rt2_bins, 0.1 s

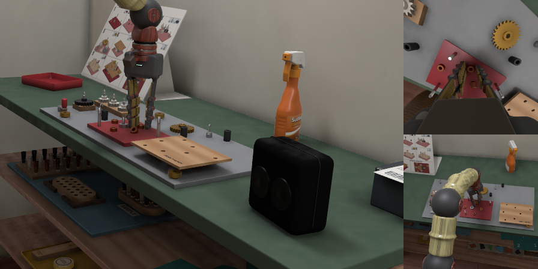R 632 78 45, 0 0 -100, 70 -71 0, 27. Base. Camera 68 -1362 435, 44 86 -26, 89 -44 7

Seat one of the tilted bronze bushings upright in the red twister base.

0 128 128 132 128 128 128 203 128 128 128
